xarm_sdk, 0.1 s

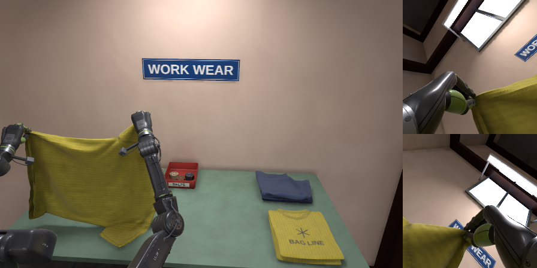R 737 -239 565, 97 1 -24, 23 31 92, 0, tips 15 38 125, 22 52 126, 3 50 126, -12 47 122, -28 49 110. L 735 240 527, 97 0 -25, -25 10 -96, 0, tips 15 -36 125, 21 -52 126, 1 -50 127, -13 -47 122, -27 -49 110. Base. Camera -505 -388 994, 92 -9 -37, -10 -100 0
right.set_servo_cartesian([737.5, -238.7, 565.4, 104.7, 17.1, 95.2])
right.set_gripper_position(0)
right.move_thumb(15.2, 37.8, 125.0)
right.move_index(22.1, 51.8, 126.1)
right.move_middle(2.9, 49.8, 125.8)
right.move_ring(-12.3, 46.9, 122.0)
right.move_little(-27.9, 48.6, 109.5)
left.set_servo_cartesian([735.5, 240.5, 527.0, -104.4, 5.8, -91.2])
left.set_gripper_position(0)
left.move_thumb(14.8, -36.2, 124.8)
left.move_index(20.8, -51.9, 126.1)
left.move_middle(1.4, -50.0, 126.8)
left.move_ring(-12.5, -47.0, 121.7)
left.move_little(-27.4, -49.2, 109.7)
base.move(0.0, 0.0, 0.0)

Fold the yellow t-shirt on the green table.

right.set_servo_cartesian([759.0, -239.2, 546.1, 106.1, 17.0, 95.6])
right.move_thumb(19.0, 72.1, 108.4)
right.move_index(19.4, 31.4, 117.0)
right.move_middle(4.5, 40.1, 120.3)
right.move_little(-27.9, 49.5, 109.5)
left.set_servo_cartesian([756.9, 241.0, 508.2, -105.5, 5.1, -91.0])
left.move_thumb(19.2, -70.1, 108.9)
left.move_index(19.1, -31.7, 117.2)
left.move_middle(4.5, -38.7, 120.8)
left.move_ring(-12.5, -47.6, 121.7)
left.move_little(-27.5, -49.1, 109.7)
base.move(-0.1, 0.0, 0.0)
